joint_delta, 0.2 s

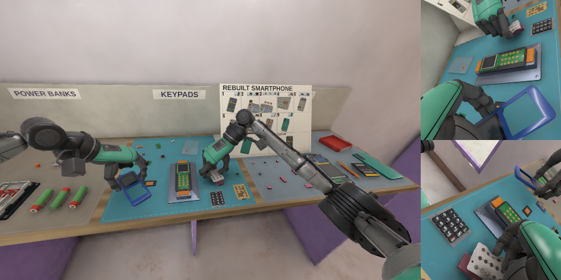R joints 57 41 -35 87 91 -95 -66, 517 -185 14, 0 1 -100, -15 99 1, 18, tips 17 24 106, 17 70 107, 6 44 69, -10 41 61, -22 40 55. L joints 85 48 -73 104 88 -61 -11, 523 73 58, 0 0 -100, -44 90 0, 47, tips 15 -14 124, 23 -76 125, 7 -76 125, -10 -43 56, -22 -42 51. Torso joints 198. Base. Camera 169 -30 414, 78 -29 -55, -32 -95 6

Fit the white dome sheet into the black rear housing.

R509493504536489514581499t500501500i500500499m500500502r500500501l501499501 L500501500500501500499485t501480497i499510498m500509498r500500500l500500500
